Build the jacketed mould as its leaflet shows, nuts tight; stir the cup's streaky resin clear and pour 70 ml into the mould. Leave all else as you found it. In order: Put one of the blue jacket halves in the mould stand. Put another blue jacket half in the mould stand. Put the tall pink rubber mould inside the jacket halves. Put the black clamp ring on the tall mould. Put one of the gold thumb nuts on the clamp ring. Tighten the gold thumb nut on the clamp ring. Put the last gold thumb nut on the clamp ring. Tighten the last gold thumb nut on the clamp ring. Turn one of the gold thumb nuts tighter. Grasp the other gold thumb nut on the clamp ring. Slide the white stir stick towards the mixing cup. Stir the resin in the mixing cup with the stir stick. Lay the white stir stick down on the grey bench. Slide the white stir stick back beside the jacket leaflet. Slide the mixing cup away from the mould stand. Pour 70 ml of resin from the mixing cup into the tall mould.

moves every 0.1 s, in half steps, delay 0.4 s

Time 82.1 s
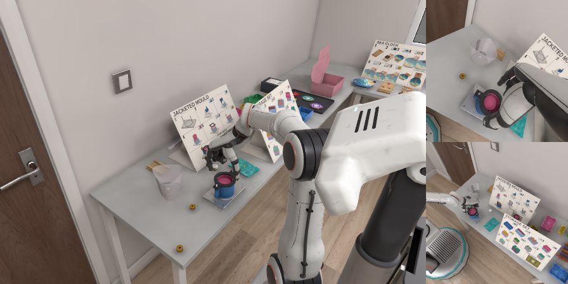C534 R511688475512599489420516558068t521506677i521629678m509562605r486557593l470556585e552588369

R471494485494488477500t501508488i502487480
R468494481498484480500t501508484i502489483
R464496479502482482500t500503491i502491491
R460496474505480484500t501505490i501497498
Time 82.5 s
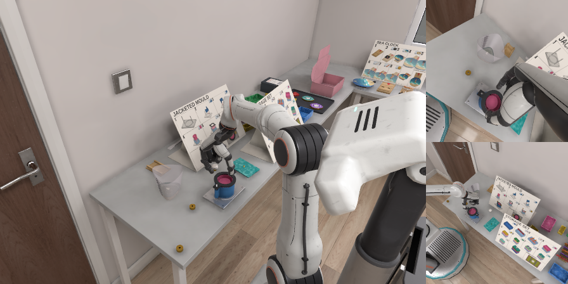C534 R508686474531594483422535552046t521520676i521612676m509562605r486557593l470556585e549590375

R460498472509478487500t501506494i500497500
R461498470511476493500t501505495
R463498468512476497500t501503499
R465498471512476501500
